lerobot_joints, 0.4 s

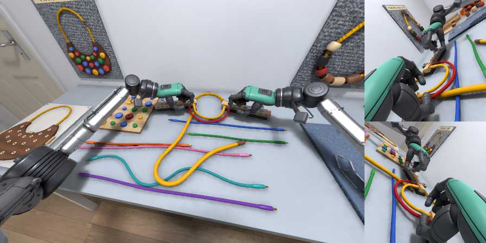R joints 64 38 -38 81 109 -59 -60, 640 -97 51, 18 51 -84, 25 80 54, 6, tips 17 32 107, 18 62 108, 7 43 74, -10 40 66, -21 39 60. L joints 66 35 -38 76 110 -62 -62, 642 85 50, 13 -53 -84, -23 81 -54, 7, tips 17 -32 106, 18 -62 108, 6 -44 74, -10 -40 66, -21 -39 59. Torso joints 126. Base. Head 10 27. Camera 217 16 380, 71 16 -69, 17 -98 -5
{"right_j1.pos": 63.9, "right_j2.pos": 38.3, "right_j3.pos": -37.9, "right_j4.pos": 80.7, "right_j5.pos": 109.5, "right_j6.pos": -58.5, "right_j7.pos": -60.4, "right_grip.pos": 7, "right_thumb_x.pos": 17.4, "right_thumb_y.pos": 31.6, "right_thumb_z.pos": 106.5, "right_index_x.pos": 17.8, "right_index_y.pos": 62.5, "right_index_z.pos": 107.9, "right_middle_x.pos": 6.7, "right_middle_y.pos": 43.4, "right_middle_z.pos": 74.1, "right_ring_x.pos": -9.9, "right_ring_y.pos": 40.0, "right_ring_z.pos": 66.0, "right_little_x.pos": -21.1, "right_little_y.pos": 39.1, "right_little_z.pos": 59.7, "left_j1.pos": 66.3, "left_j2.pos": 34.9, "left_j3.pos": -38.5, "left_j4.pos": 76.1, "left_j5.pos": 110.2, "left_j6.pos": -62.2, "left_j7.pos": -61.5, "left_grip.pos": 7, "left_thumb_x.pos": 17.5, "left_thumb_y.pos": -31.5, "left_thumb_z.pos": 106.2, "left_index_x.pos": 17.9, "left_index_y.pos": -62.4, "left_index_z.pos": 107.8, "left_middle_x.pos": 6.1, "left_middle_y.pos": -43.7, "left_middle_z.pos": 73.9, "left_ring_x.pos": -9.6, "left_ring_y.pos": -40.2, "left_ring_z.pos": 66.1, "left_little_x.pos": -21.3, "left_little_y.pos": -38.8, "left_little_z.pos": 59.5, "t1.pos": 125.5, "forward.pos": 0.0, "left.pos": 0.0, "turn_left.pos": 0.0, "pan.pos": 10.2, "tilt.pos": 27.2}

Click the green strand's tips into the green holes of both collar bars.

{"right_j1.pos": 60.9, "right_j2.pos": 51.5, "right_j3.pos": -40.1, "right_j4.pos": 98.3, "right_j5.pos": 97.6, "right_j6.pos": -48.1, "right_j7.pos": -33.4, "right_grip.pos": 12, "right_thumb_x.pos": 16.9, "right_thumb_y.pos": 26.6, "right_thumb_z.pos": 107.0, "right_index_x.pos": 17.2, "right_index_y.pos": 67.0, "right_index_z.pos": 108.0, "right_middle_x.pos": 6.6, "right_middle_y.pos": 43.5, "right_middle_z.pos": 74.3, "right_ring_x.pos": -9.9, "right_ring_y.pos": 39.9, "right_ring_z.pos": 65.9, "right_little_x.pos": -20.7, "right_little_y.pos": 39.1, "right_little_z.pos": 59.8, "left_j1.pos": 64.6, "left_j2.pos": 45.3, "left_j3.pos": -44.4, "left_j4.pos": 97.4, "left_j5.pos": 92.0, "left_j6.pos": -47.5, "left_j7.pos": -27.1, "left_grip.pos": 12, "left_thumb_x.pos": 17.5, "left_thumb_y.pos": -26.5, "left_thumb_z.pos": 106.7, "left_index_x.pos": 17.4, "left_index_y.pos": -66.9, "left_index_z.pos": 107.8, "left_middle_x.pos": 5.9, "left_middle_y.pos": -43.6, "left_middle_z.pos": 73.9, "left_ring_x.pos": -9.7, "left_ring_y.pos": -40.2, "left_ring_z.pos": 65.3, "left_little_x.pos": -21.1, "left_little_y.pos": -38.8, "left_little_z.pos": 59.5, "t1.pos": 125.4, "forward.pos": -0.1, "left.pos": 0.0, "turn_left.pos": 0.0, "pan.pos": 10.3, "tilt.pos": 27.2}
